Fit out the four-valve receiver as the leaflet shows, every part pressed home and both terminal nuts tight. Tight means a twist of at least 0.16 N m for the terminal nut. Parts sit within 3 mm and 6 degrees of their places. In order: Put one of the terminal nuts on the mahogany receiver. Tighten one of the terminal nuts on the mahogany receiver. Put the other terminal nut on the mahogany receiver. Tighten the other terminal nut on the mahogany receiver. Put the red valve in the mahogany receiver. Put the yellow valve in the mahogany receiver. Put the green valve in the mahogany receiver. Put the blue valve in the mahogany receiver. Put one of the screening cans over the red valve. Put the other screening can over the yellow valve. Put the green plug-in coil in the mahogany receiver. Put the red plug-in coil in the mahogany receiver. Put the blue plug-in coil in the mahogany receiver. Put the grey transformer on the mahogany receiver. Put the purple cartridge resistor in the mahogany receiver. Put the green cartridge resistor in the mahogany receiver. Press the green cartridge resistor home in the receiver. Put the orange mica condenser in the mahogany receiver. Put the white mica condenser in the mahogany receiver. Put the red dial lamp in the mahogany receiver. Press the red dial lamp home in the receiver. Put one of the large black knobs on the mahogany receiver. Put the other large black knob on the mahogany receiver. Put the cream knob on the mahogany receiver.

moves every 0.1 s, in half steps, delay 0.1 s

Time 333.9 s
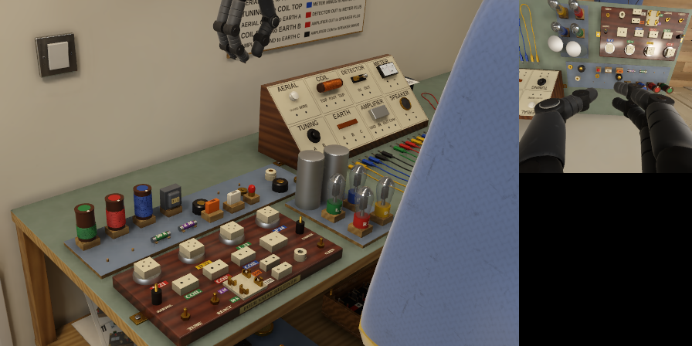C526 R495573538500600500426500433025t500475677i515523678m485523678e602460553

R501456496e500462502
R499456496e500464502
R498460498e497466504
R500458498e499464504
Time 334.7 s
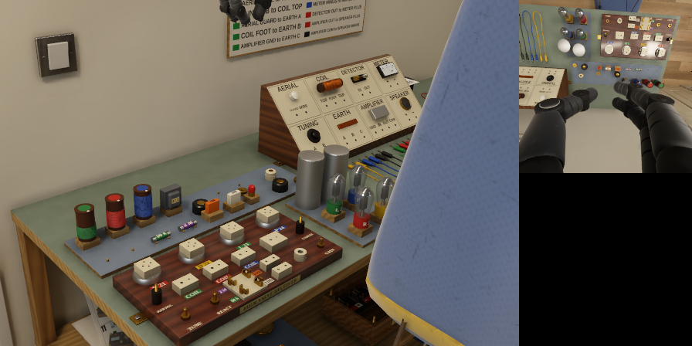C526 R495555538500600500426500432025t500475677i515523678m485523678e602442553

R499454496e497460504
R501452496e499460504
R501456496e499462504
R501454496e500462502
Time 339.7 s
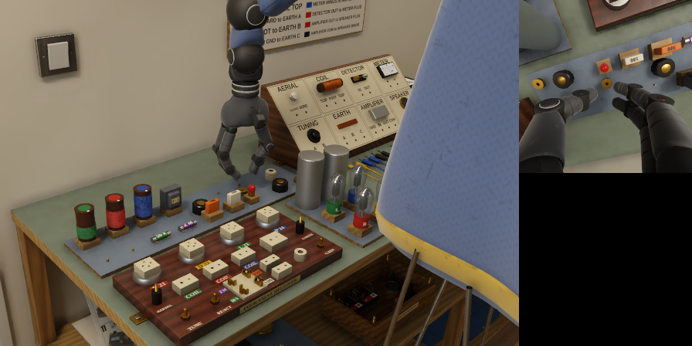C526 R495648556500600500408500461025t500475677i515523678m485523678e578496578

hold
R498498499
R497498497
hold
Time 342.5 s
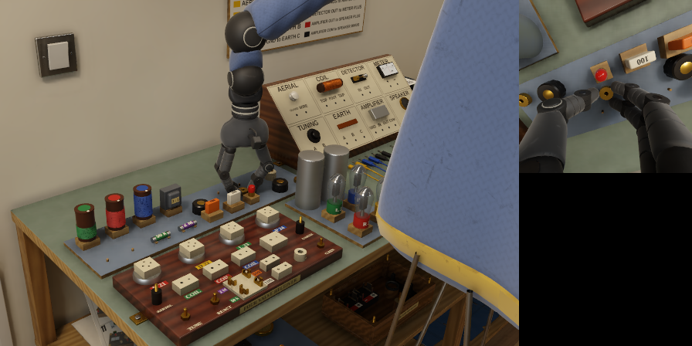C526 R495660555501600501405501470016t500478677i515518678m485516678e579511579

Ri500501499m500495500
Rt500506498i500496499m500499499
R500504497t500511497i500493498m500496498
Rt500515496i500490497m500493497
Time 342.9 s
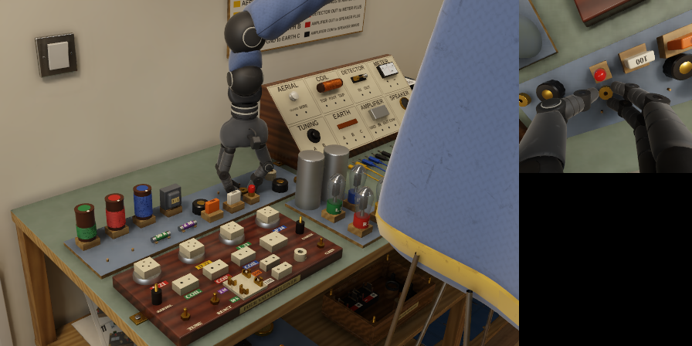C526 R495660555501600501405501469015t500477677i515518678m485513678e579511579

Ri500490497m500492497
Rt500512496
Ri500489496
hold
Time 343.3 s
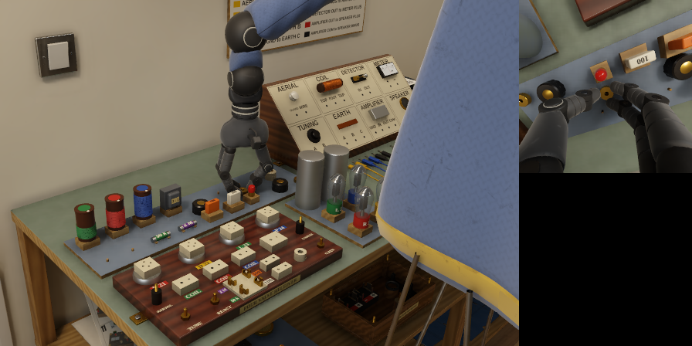C526 R495660555500600501405501469011t500480677i515517678m485512677e579511579

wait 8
R500500494
R500496494
R501490496
R500486497
R500482497
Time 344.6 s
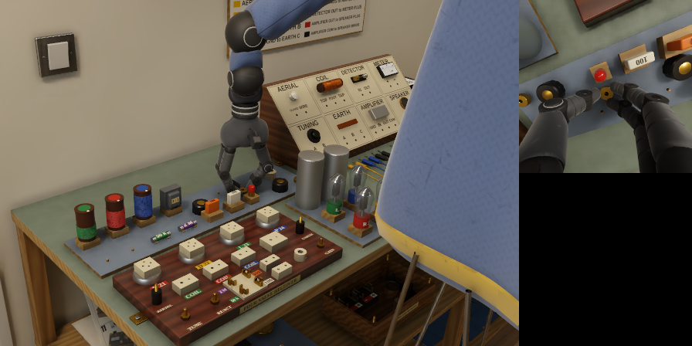C526 R495660555500600500405500469011t500480677i515517678m485512677e580511580

R500480497
R500480497
R500480497
R500480497
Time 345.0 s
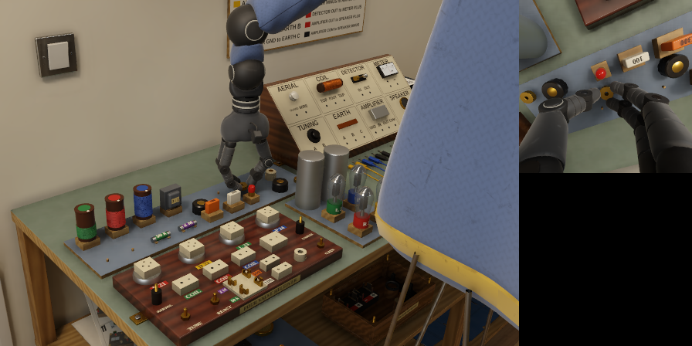C526 R495656555500600500405500470011t500480677i515517678m485512677e581509580

R500480497
Rm500494498
hold
hold
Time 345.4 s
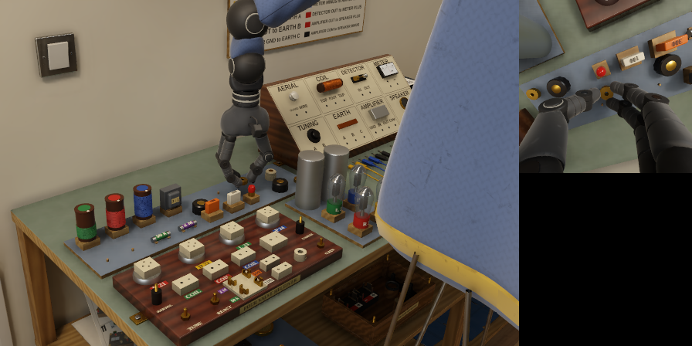C526 R495653555500600500405500469011t500480677i515517678m485512677e582507580

hold
R497480485500494500500e492486501
R491462467500488500500
R479454441500474500500
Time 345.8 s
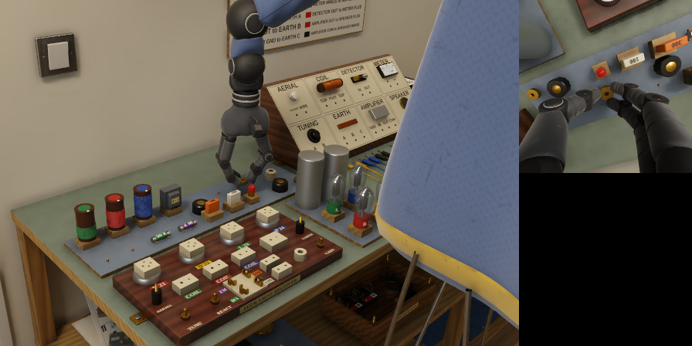C526 R495652554500600500405500468011t500480677i515517678m485512678e581506580

R472460412498458499500
R464464394500442500500e434470473
R462474384500430500500e420472464
R461484381498424499500e414478459
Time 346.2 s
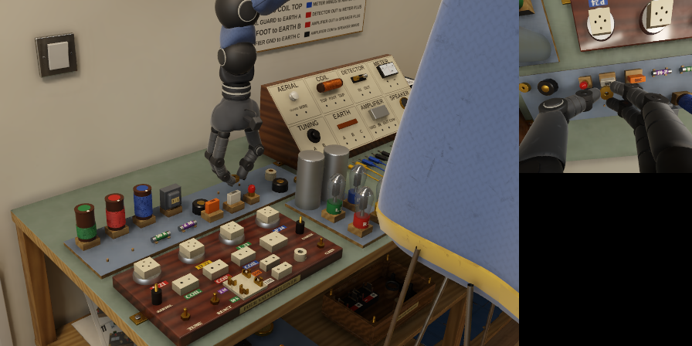C526 R489644537499600500419499441011t500480677i515517678m485512678e571499576

R461486381498418499500e412480455
R463490380497412500500e407480446
R463492380499412502500e408482441
R461490378499410502500e408484436
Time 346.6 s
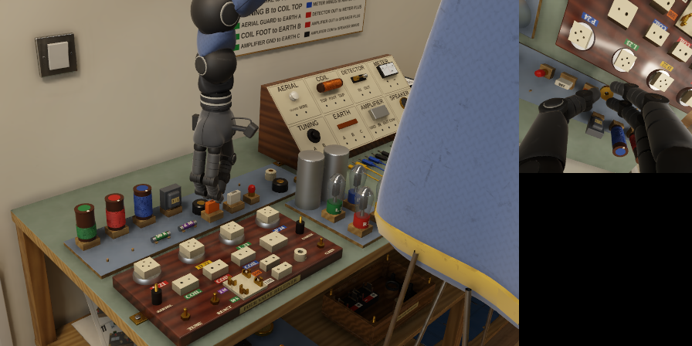C526 R480641512500600499468499405011t500480677i515517678m485512678e551494566

R461492378498410499500e404480425
R461494381498412499500
R461490381500414500500
R463490380499420502500e417482412
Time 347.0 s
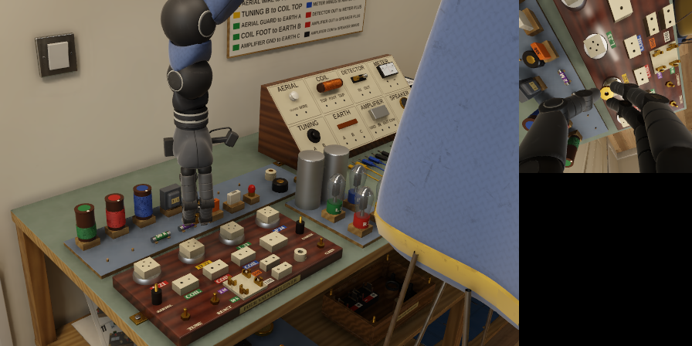C526 R471640486501600499535499406011t500480677i515517678m485512678e530489549

R463494380497426500500e419486406
R463498388498434499500
R467502399500446500500
R476508423499464502500
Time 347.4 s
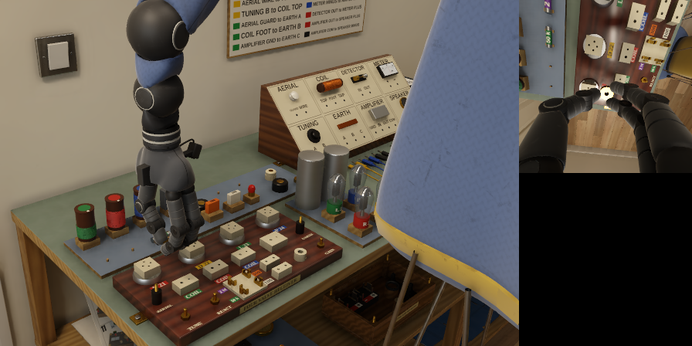C526 R463639461502600500580498440011t500480677i515517678m485512678e512485529

R484512450499478502500e475528468
R494508476e491526492
R500502494499498502500e499518502
hold
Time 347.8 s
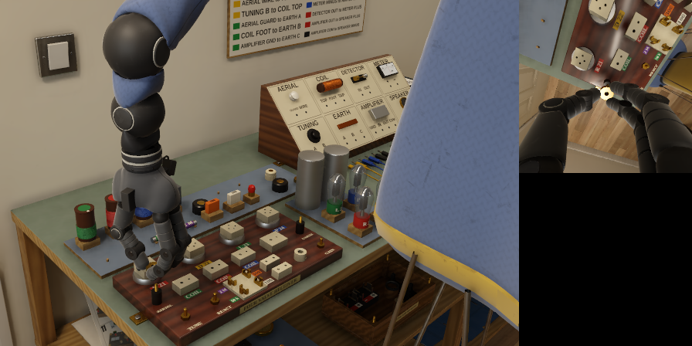C526 R459641449502600500590498456011t500480677i515517678m485512678e505489520

hold
hold
Ri500488496m500494498
hold
hold
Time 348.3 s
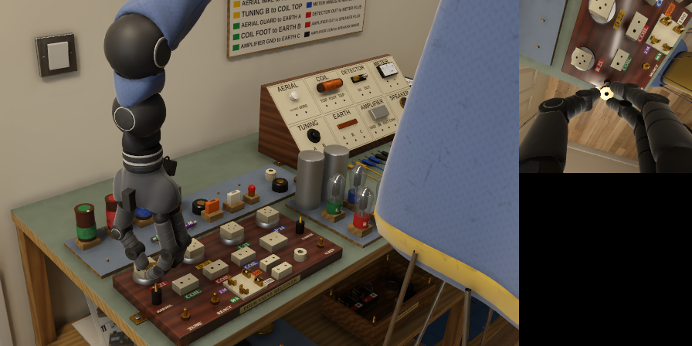C526 R459641449502600500590498456011t500480677i515517678m485512678e505489520

Rt500508497i500491496m500497498
R503498500
Rm500497499
hold
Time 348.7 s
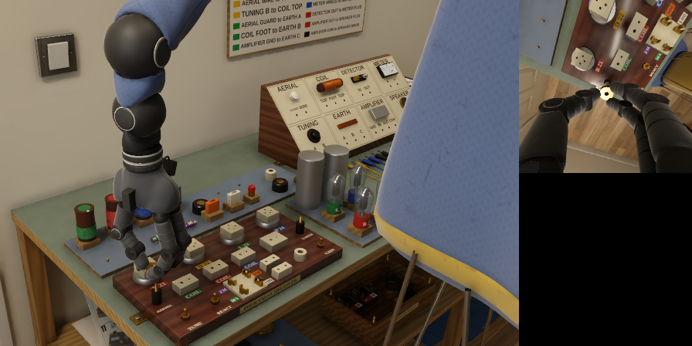C526 R459641449502600500590498456011t500480677i515517678m485513677e506489521

hold
hold
hold
hold
R503500497
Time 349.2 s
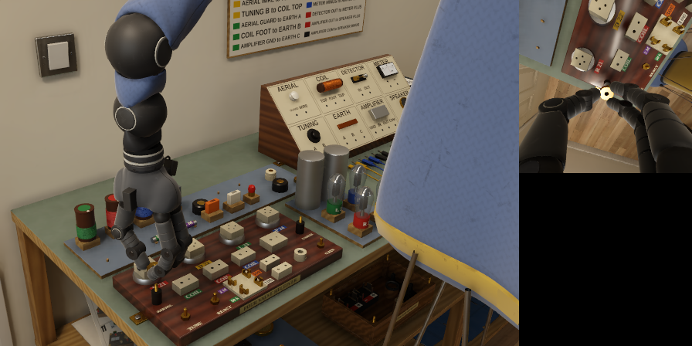C526 R459642449502600500590498456012t500480677i515517678m485513678e506489521

R504500495502500501500
R504500493503500503500
R504500493503500503500
R504502495
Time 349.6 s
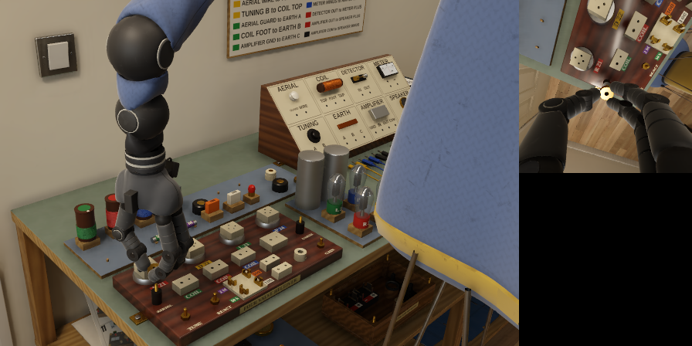C526 R459642449501600501590500456012t500480677i515517678m485513678e505489520

R503504497
R501506498
R501508498e502526510
R501508498e504536514
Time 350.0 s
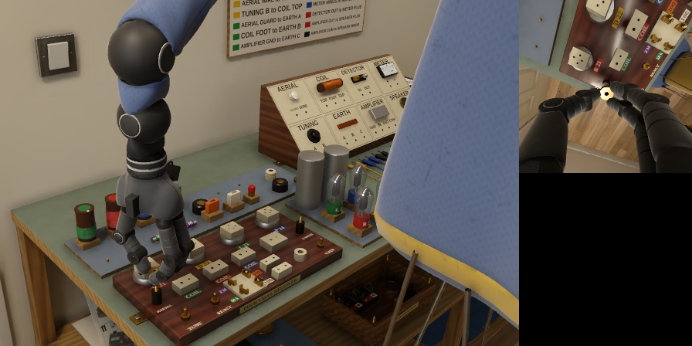C526 R460643448500600501590500456012t500480677i515517678m485513678e505490520

R501508498e506536515
R500506497e505528512
R500506497
R500508497
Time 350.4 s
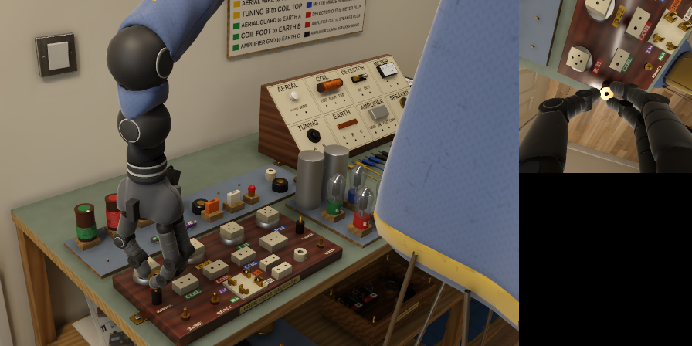C526 R460646448500600501590500456012t500480677i515517678m485513678e506497523

R501508498
R503508497
R501506498e504526508
R501506498e507538514
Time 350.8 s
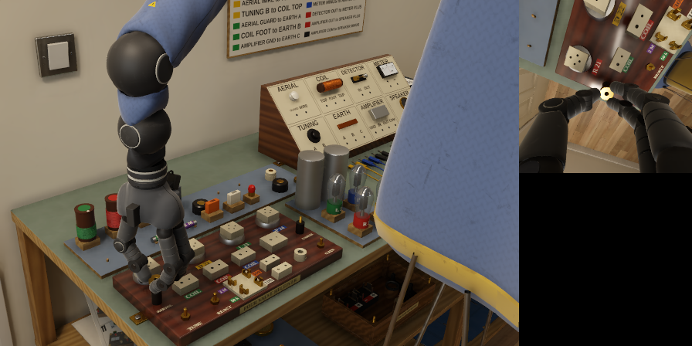C526 R460648448500600501590500456012t500480677i515517678m485513678e506499522

R501508498e509536518
R501506498e505524509
Re503514505
hold
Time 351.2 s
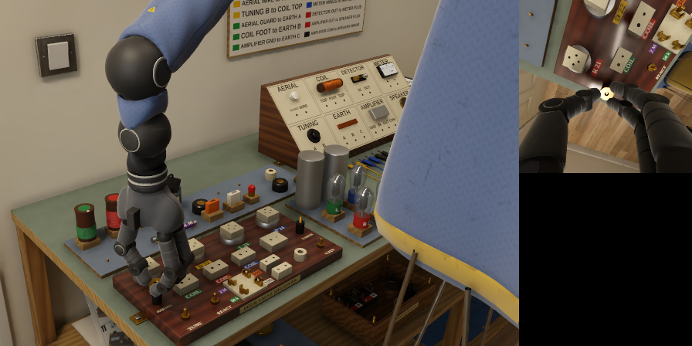C526 R460649448500600501590500456011t500480677i515516678m485513678e507505525

Rt500509497i500490496m500495498
hold
R500498500502522501500
R500498500502560501500
R502498501502588501500
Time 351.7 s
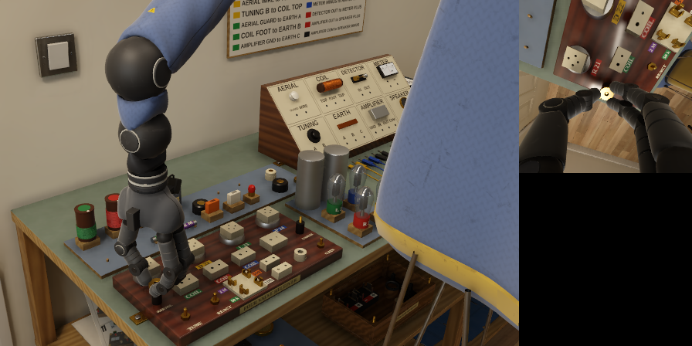C526 R460649448500600501587501451011t500480677i515516677m485513678e507507526

R503498500502598501500t500510496i500489496m500494498e516540521
R503498500502598501500t500512496m500493498
R503498500502598501500i500489496
R504498498500598500500t500511496e514542514
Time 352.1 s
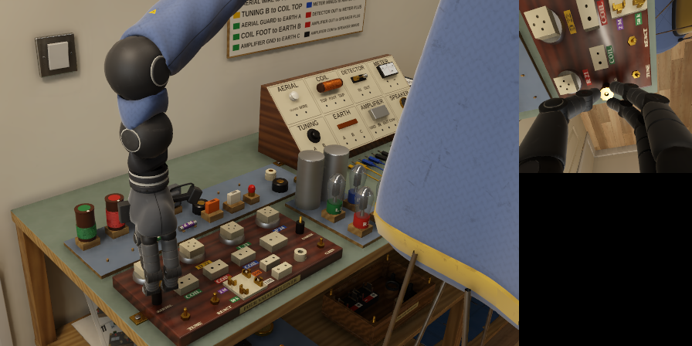C526 R460649449500600501536501407011t500481676i515516677m485513678e510515529

R504500498500598500500m500493497
R504498498502598501500
R505498497502598501500
R505500497502598501500e510534506
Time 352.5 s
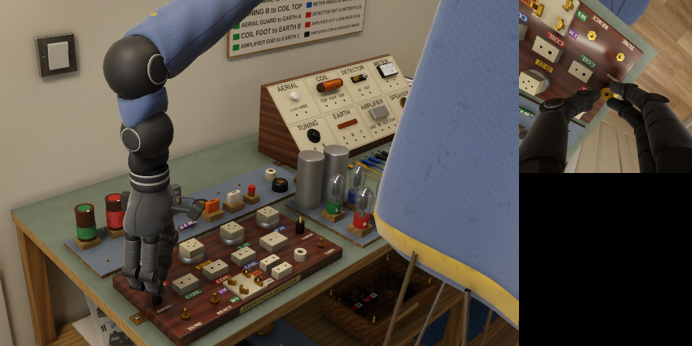C526 R460649449500600501463501407011t500481677i515516678m485513678e513524532

R504498495500596500500
R505498494500598500500
R505498494500598500500
R504500493502596501500e509532502
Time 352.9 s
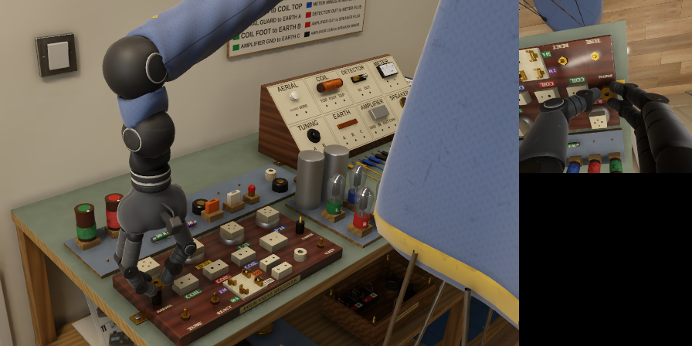C526 R461649449500600501410500457011t500481677i515516678m485513678e516532534

R502498494502598501500e507526501
R502498494500576500500
R502500494500536500500
hold
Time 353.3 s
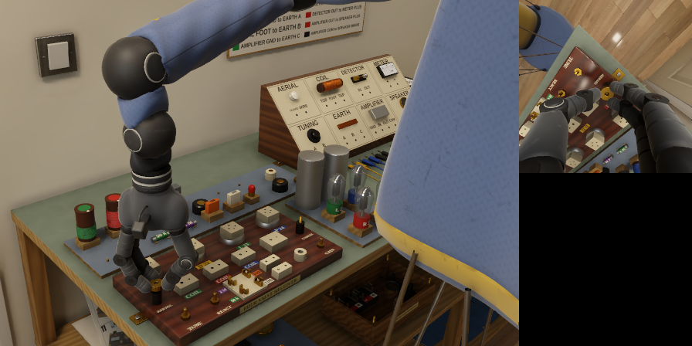C526 R461649449500600501402500522011t500481676i515516678m485514678e518538534

hold
R500498497500500500500
hold
hold
